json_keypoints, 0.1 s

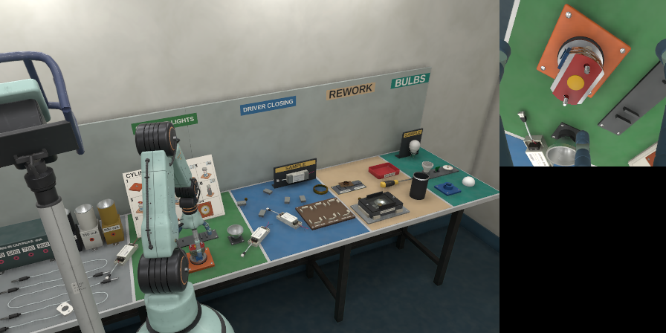R 328 -135 98, -7 1 -100, 100 2 -7, 142, tips 0 -83 146, 71 41 146, -70 41 147. Base. Camera -834 -16 1082, 83 -26 -49, -33 -94 -5
{"arm": {"points": [336.3, -136.4, 217.7, 246.7, -136.3, 104.0, 408.4, -133.6, 92.2], "thumb": [0.0, -82.6, 146.4], "index": [71.3, 41.1, 146.5], "middle": [-70.4, 40.5, 146.5]}, "base": [0.0, 0.0, 0.000]}

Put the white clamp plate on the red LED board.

{"arm": {"points": [336.3, -136.4, 219.7, 246.9, -136.3, 106.0, 408.2, -133.6, 94.2], "thumb": [0.0, -82.9, 146.4], "index": [71.0, 40.4, 146.1], "middle": [-70.7, 40.8, 146.3]}, "base": [-0.1, 0.1, 0.000]}
